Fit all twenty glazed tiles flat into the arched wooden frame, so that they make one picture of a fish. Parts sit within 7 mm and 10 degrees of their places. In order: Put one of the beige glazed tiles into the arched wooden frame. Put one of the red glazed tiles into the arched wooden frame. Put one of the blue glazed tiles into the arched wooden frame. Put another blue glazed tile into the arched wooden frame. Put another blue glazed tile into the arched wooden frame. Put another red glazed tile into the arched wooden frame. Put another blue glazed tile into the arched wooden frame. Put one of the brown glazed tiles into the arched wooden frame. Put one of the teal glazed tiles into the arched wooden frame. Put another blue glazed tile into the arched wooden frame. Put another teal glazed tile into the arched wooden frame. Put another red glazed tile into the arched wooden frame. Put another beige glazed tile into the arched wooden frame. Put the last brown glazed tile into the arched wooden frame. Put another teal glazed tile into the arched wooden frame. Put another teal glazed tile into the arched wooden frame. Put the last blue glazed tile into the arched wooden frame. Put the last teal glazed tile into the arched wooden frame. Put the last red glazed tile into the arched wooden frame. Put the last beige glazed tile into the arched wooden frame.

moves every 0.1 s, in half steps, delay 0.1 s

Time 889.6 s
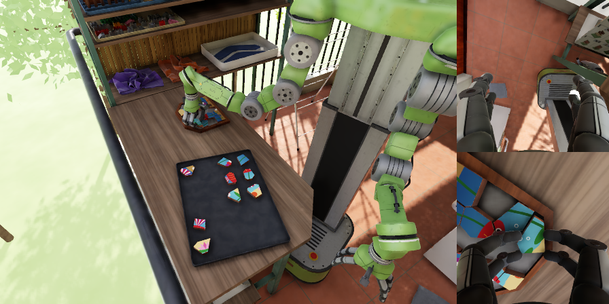C546 R457708512500600500456500410030t518477630i518523630m482524631r482475631e527662483 L600705328500600500426500567126t518574647i518426647m482426647r482574647e632662395

R504510500
R505506497
R508502498
R505500497
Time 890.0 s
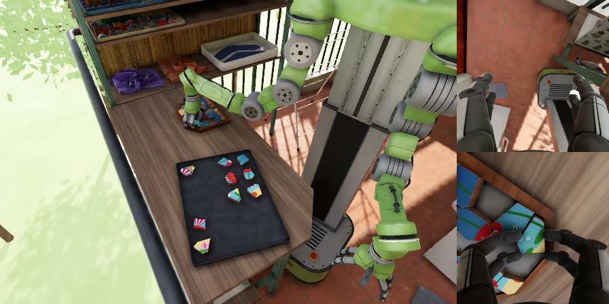C546 R458710511500600500456500410030t518477630i518523630m482524631r482475631e528663483 L600705328500600500426500567126t518574647i518426647m482426647r482574647e632662395

hold
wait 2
Rt500502499i500496498m500495498r500507497
Rt500500499i500499500m500499500r500501500
Rt500499500i500501500m500501500r500499500
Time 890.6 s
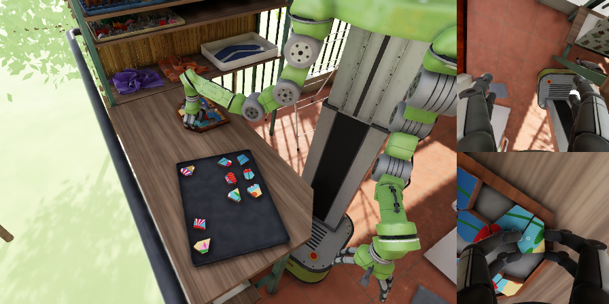C546 R458711511500600500456500410030t518477630i518523630m482524631r482474631e528663482 L600705328500600500426500567126t518574647i518426647m482426647r482574647e632662395

Rt500498500i500502500m500502500r500498500
Rt500497500i500503500m500503500r500497500
Rt500497501i500504500
Rr500499499
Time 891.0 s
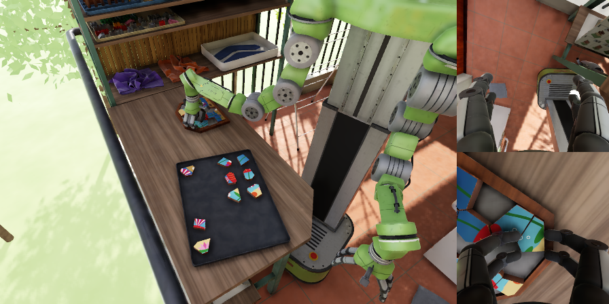C546 R458710511500600500456500410034t518474630i518525630m482526631r482472631e528663482 L600705328500600500426500567126t518574647i518426647m482426647r482574647e632662395

hold
R503494501t500499500i500501500
R503488501
R503482496
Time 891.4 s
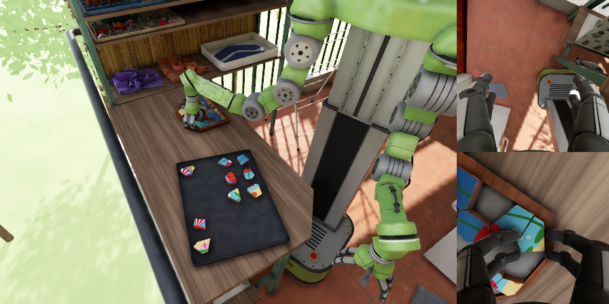C546 R458710511500600500456500410039t518473631i518527630m482527631r482472631e528662483 L600705328500600500426500567126t518574647i518426647m482426647r482574647e632662395

R504478489
R507480470t500501500r500501500
R509482442500496500500
R511488411500494500500
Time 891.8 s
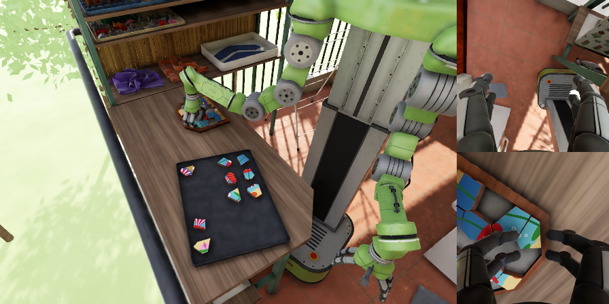C546 R458707508500600500456500410039t518472630i518527630m482527631r482472631e528662481 L600705328500600500426500567126t518574647i518426647m482426647r482574647e632662395

R513490388500492500500
R515496376500492500500
R515498371497492499500
R515498371497492499500
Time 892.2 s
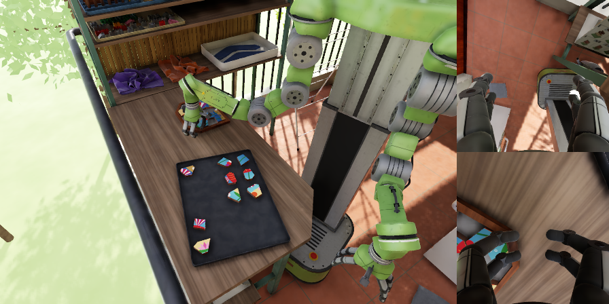C546 R461705484500600501461501408038t518473630i518527630m482527631r482473631e535665472 L600705328500600500426500567126t518574647i518426647m482426647r482574647e632662395

R515498371497490499500
R515500371498490501500
R515500371498492501500
R514498372497492499500
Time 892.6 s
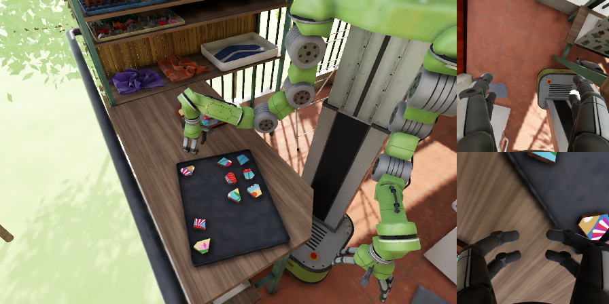C546 R464705458500600501467501406038t518473630i518527630m482527631r482473631e537666465 L600705328500600500426500567126t518574647i518426647m482426647r482574647e632662395

R514498372497492499500
R514500372497492499500
R514498369498490501500
R514498369498490501500
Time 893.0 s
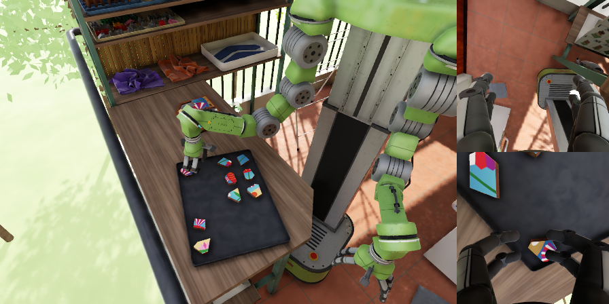C546 R467705435500600501472501404038t518473630i518527630m482527631r482473631e536666459 L600705328500600500426500567126t518574647i518426647m482426647r482574647e632662395

R514498372497492499500
R512498373497492499500
R514496372498492501500
R512498377498492501500
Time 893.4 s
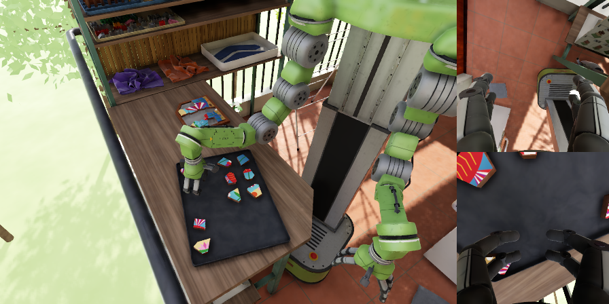C546 R470705405500600501478501402038t518473630i518527630m482527631r482473631e531663445 L600705328500600500426500567126t518574647i518426647m482426647r482574647e632662395

R512498386498492501500
R510500401497492499500
R509504417497494499500
R506506436498496501500
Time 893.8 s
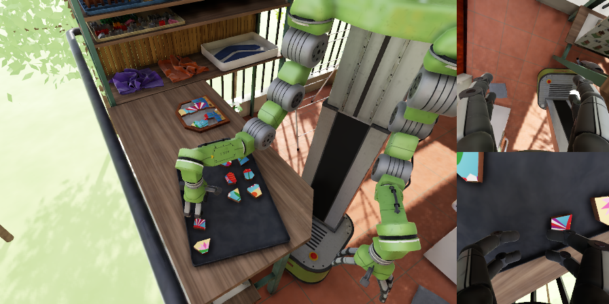C546 R473705382501600501484501401038t518473630i518527630m482527631r482473631e527658433 L600705328500600500426500567126t518574647i518426647m482426647r482574647e632662395

R504508455
R503506474496498502500
R501504488
hold
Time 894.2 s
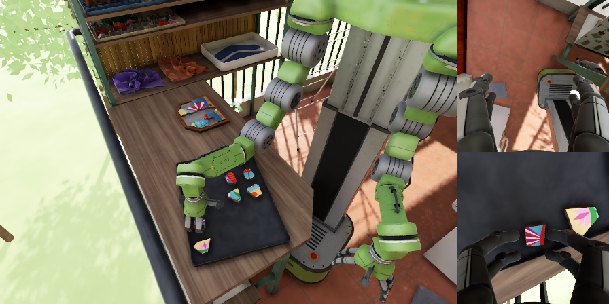C546 R474707374500600500485500401038t518473630i518527630m482527631r482473631e526656429 L600705328500600500426500567126t518574647i518426647m482426647r482574647e632662395

hold
hold
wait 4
R501500502
R499500503
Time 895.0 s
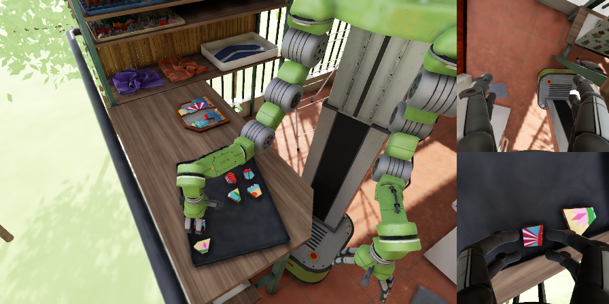C546 R474707373500600500486500401038t518473630i518527630m482527631r482473631e526656429 L600705328500600500426500567126t518574647i518426647m482426647r482574647e632662395

hold
hold
hold
R504504503
R504510503
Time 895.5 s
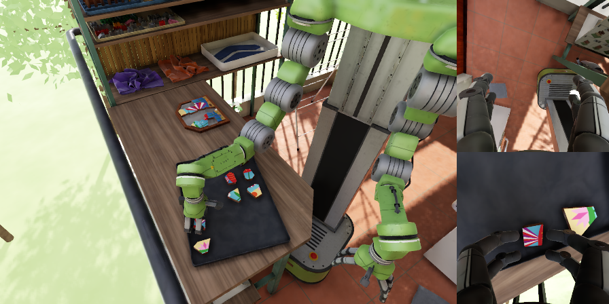C546 R473708373500600500486499401038t518473630i518527630m482527631r482473631e526656430 L600705328500600500426500567126t518574647i518426647m482426647r482574647e632662395

R504516503502500499500
R503518501
R503516501
R500510500t500502500i500497500m500497500r500503500
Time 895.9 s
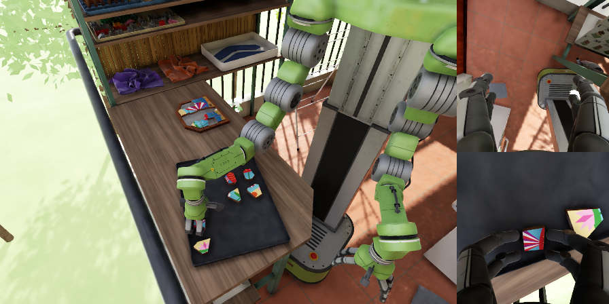C546 R474711374500600501486501401038t518473630i518527630m482527631r482473631e526656430 L600705328500600500426500567126t518574647i518426647m482426647r482574647e632662395

R501504502t500504500i500495500m500495500r500505500
Rt500504500i500495500m500495500r500505500
Rt500503500i500495500m500495500r500505500
Rt500497500i500499500m500495500r500505500
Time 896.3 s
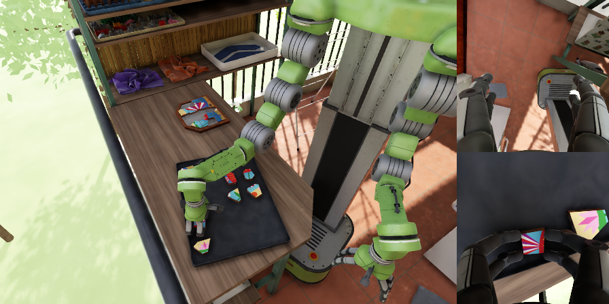C546 R474712374500600500486500401031t518477631i518523631m482523631r482477630e526657430 L600705328500600500426500567126t518574647i518426647m482426647r482574647e632662395

R501500502t500497500m500499500r500502500
Rt500501499i500495498m500495498r500504498
Rt500504499i500494498m500494497r500505498
Rr500505498
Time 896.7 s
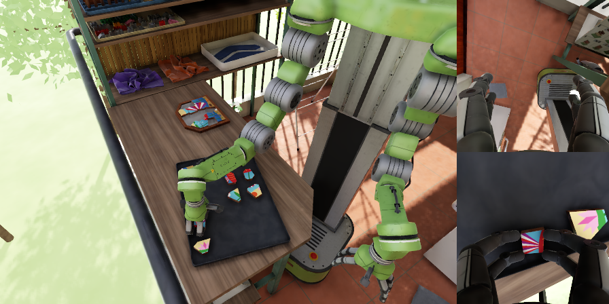C546 R474712374500600500485500401030t518476630i518522630m482522631r482478631e526657430 L600705328500600500426500567126t518574647i518426647m482426647r482574647e632662395

Rt500503499i500495498m500494497r500506497
R501498502i500494498m500493497r500507497
R501490502t500504498i500493497m500492496r500508496
R501480502t500505498i500492497m500491496r500509496
R500472509500496500500i500491496r500510495
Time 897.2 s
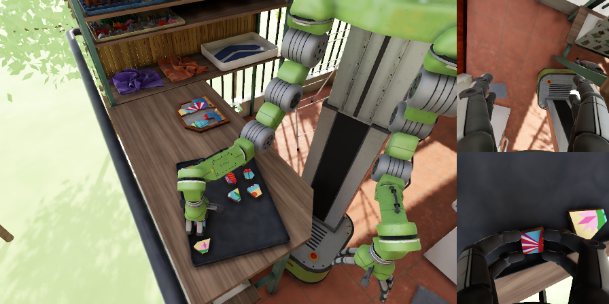C546 R474711374500600500486500401029t518476630i518522630m482522631r482478631e526656430 L600705328500600500426500567126t518574647i518426647m482426647r482574647e632662395

R499468521500492500500t500506497i500490495m500489495r500511495
R496470549500482500500i500489495r500512495
R492476578500470500500t500507497m500488494r500512494
R490486608500458500500i500488495m500487494r500513494
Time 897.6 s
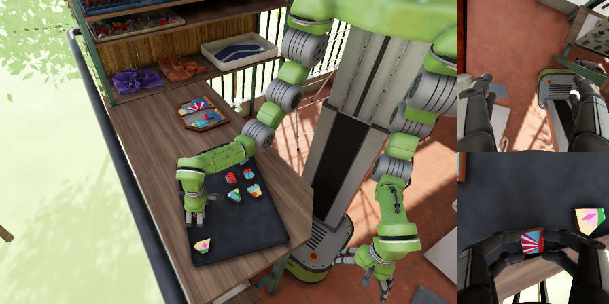C546 R473705380500600500495500400029t518476630i518522630m482522631r482478631e527657432 L600705328500600500426500567126t518574647i518426647m482426647r482574647e632662395

R488492627500450500500
R488498636502446499500
R488500636502446499500
R487500637502446499500
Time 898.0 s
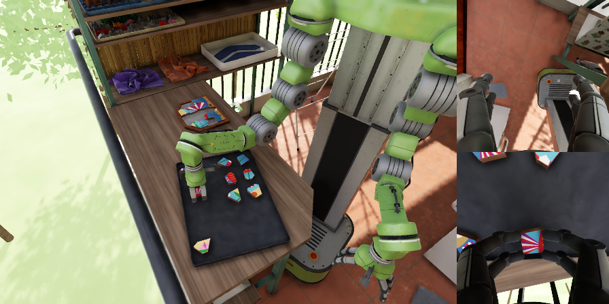C546 R470704409500600499534499406029t518476630i518522630m482522631r482478631e532663449 L600705328500600500426500567126t518574647i518426647m482426647r482574647e632662395

R487500637502446499500
R487500639502446499500
R487500639502446499500
R487500639503446501500
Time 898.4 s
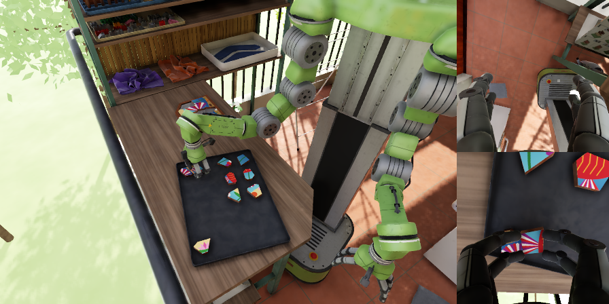C546 R467704436500600499566499425029t518476630i518522630m482522631r482478631e537663460 L600705328500600500426500567126t518574647i518426647m482426647r482574647e632662395

R487500639503446501500
R487500639503444501500
R487498637502444499500
R487500637502446499500e492474533 Le500502500
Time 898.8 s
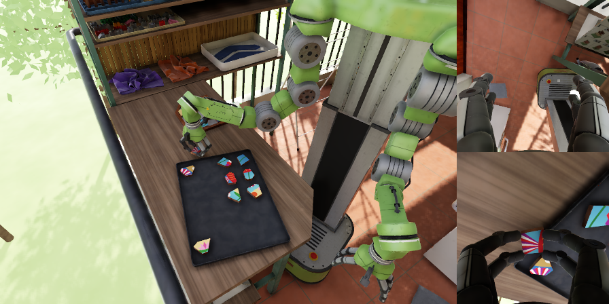C546 R464704464501600499589499455029t518476630i518522630m482522631r482478631e538661467 L600705328500600500426500567126t518574647i518426647m482426647r482574647e632662395

R487498639503446501500
R487498639501446502500
R487500639501446502500
R487498637503446501500
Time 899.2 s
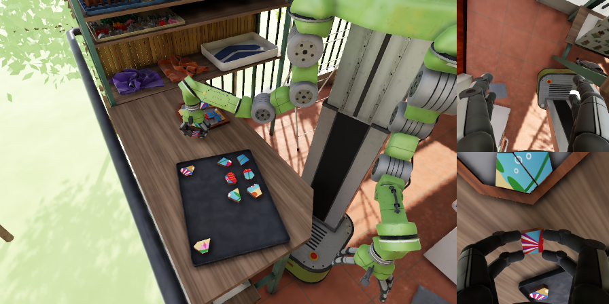C546 R461704492501600499600499492029t518476630i518522630m482522631r482478631e534656475 L600705328500600500426500567126t518574647i518426647m482426647r482574647e632663394

R488498636503446501500
R488500627501450502500
R490502617501454502500
R492504598503462501500
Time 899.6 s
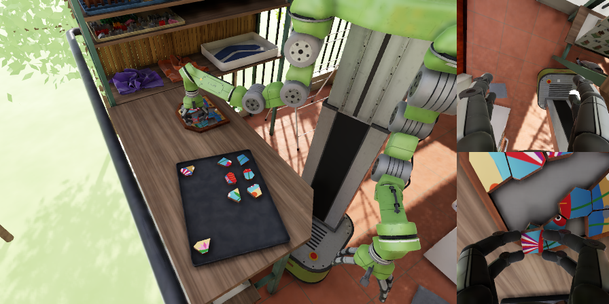C546 R458705515501600499597500523029t518476630i518522630m482522631r482478631e528653483 L600705328500600500426500567126t518574647i518426647m482426647r482574647e632663394

R493506580503468501500
R496508558501478502500
R498506539501484502500
R500504522
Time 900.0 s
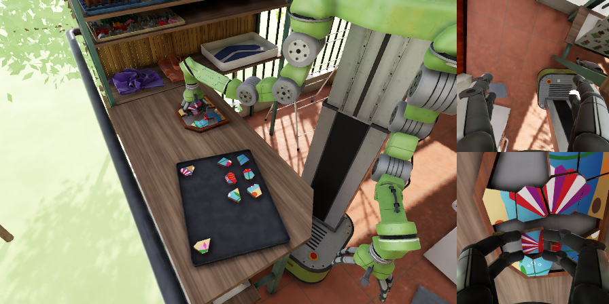C546 R456707530501600499590500543029t518476630i518522630m482522631r482478631e522649492 L600705328500600500426500567126t518574647i518426647m482426647r482574647e632663394

R501502511503496501500
hold
hold
hold
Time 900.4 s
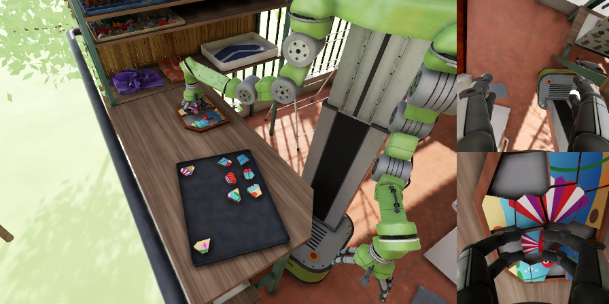C546 R456707532500600500589499545029t518476630i518522630m482522631r482478631e522649492 L600705328500600500426500567126t518574647i518426647m482426647r482574647e632663394

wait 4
R504498498
Rt500508496i500488494
hold
hold
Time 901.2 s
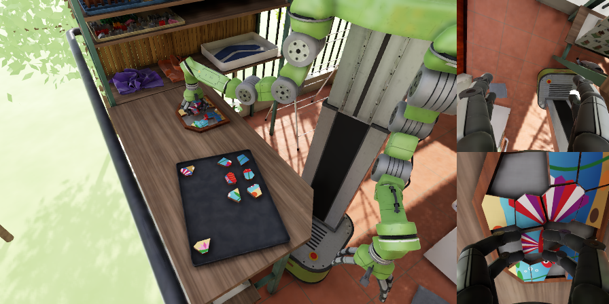C546 R456707531500600500589499545029t518476630i518522630m482522631r482478631e522649492 L600705328500600500426500567126t518574647i518426647m482426647r482574647e632663394

hold
R504500498500504500500
R505502497500506500500
R505506497
R503508501
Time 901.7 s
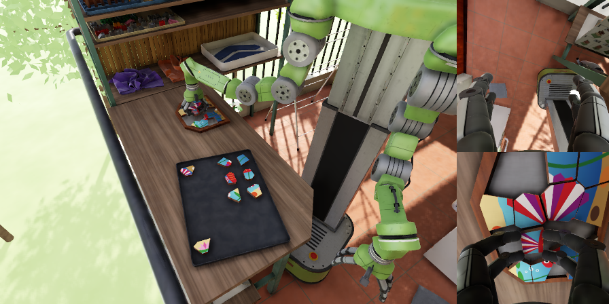C546 R456708531501600500591499542029t518476630i518522630m482522631r482478631e522649492 L600705328500600500426500567126t518574647i518426647m482426647r482574647e632663394

R503508501
R501508502
R501508502
R501504502
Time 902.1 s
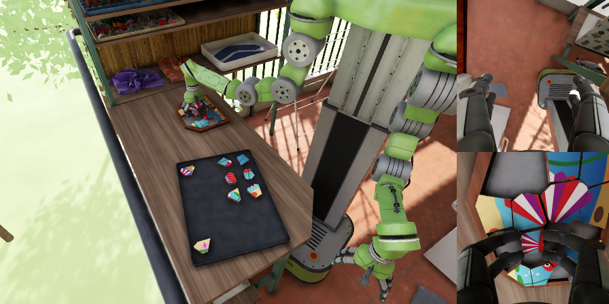C546 R456710531501600500591499542029t518476630i518522630m482522631r482478631e522650492 L600705328500600500426500567126t518574647i518426647m482426647r482574647e632663394

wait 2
R502498499t500506497i500490496m500490496r500510496
R502498499498500501500t500502499i500496499m500496499r500504499
R503492501t500499500i500501500m500501500r500499500
R503484501
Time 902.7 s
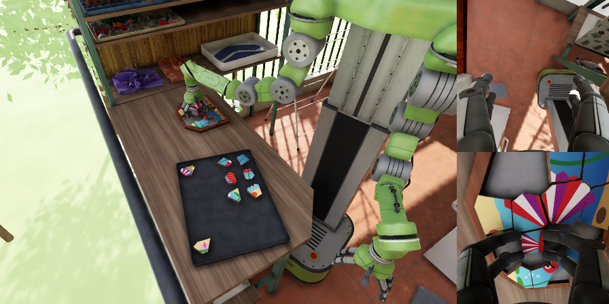C546 R456711531500600500591500542029t518476630i518522631m482522631r482478631e522650492 L600705328500600500426500567126t518574647i518426647m482426647r482574647e632663394

R504478494501504502500t500498500i500503500m500502500r500498500
R504478482501508502500t500498500i500503500m500503500r500497500
R508482453500520500500t500496500i500505500m500506500r500495500
R509484426500532500500t500497500i500504500
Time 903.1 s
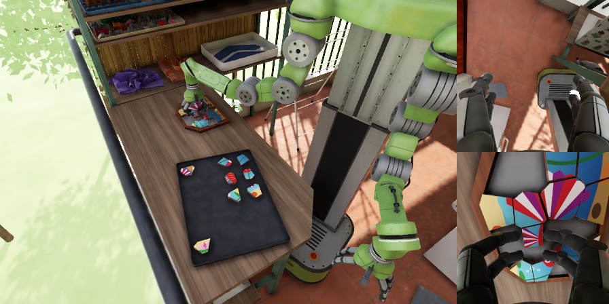C546 R456707529499600500592500539034t518474630i518524631m482524631r482476631e524650490 L600705328500600500426500567126t518574647i518426647m482426647r482574647e632663394

R514490394500544500500
R514494378498550501500
R517498370497554499500
R516498368497556499500t501501500
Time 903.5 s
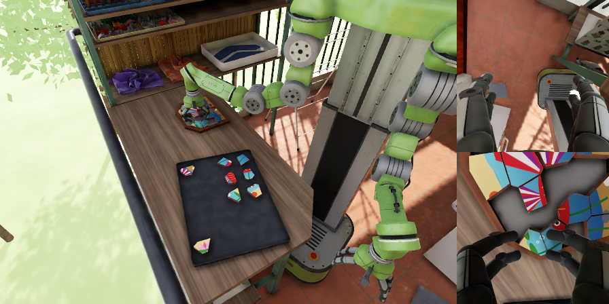C546 R459705507499600500600501508040t518471630i518528631m482528631r482472631e532655479 L600705328500600500426500567126t518574647i518426647m482426647r482574647e632663394

R516500368499558498500
R516500368497556499500
R516500368497556499500
R514498369497556499500
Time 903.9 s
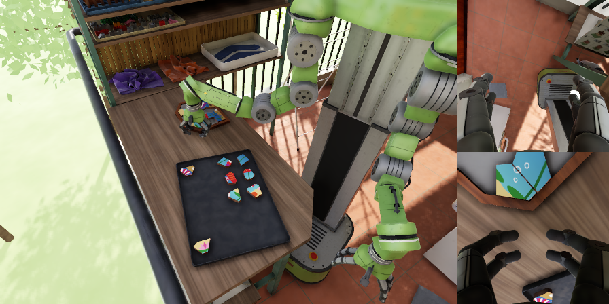C546 R462705484499600501596501473039t519472630i518528631m482528631r482472631e537659472 L600705328500600500426500567126t518574647i518426647m482426647r482574647e632663394

R514498369497556499500
R516500368497556499500
R516500368497556499500
R514498369498556501500
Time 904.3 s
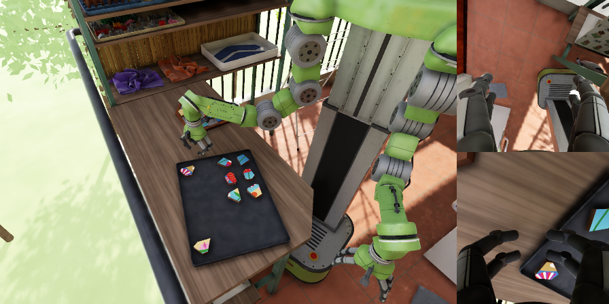C546 R466705454500600501575501434039t519472630i518528631m482528631r482472631e540662464 L600705328500600500426500567126t518574647i518426647m482426647r482574647e632663395

R514498369498556501500
R514498369497556499500
R514498369497556499500
R514498369497556499500
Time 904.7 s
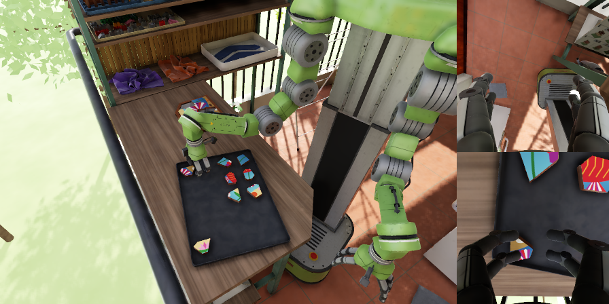C546 R468705430499600501548501412039t519472630i518528631m482528631r482472631e538663458 L600705328500600500426500567126t518574647i518426647m482426647r482574647e632663395

R514498369498556501500
R514498369498558501500
R513498368497558499500
R513498368496556500500
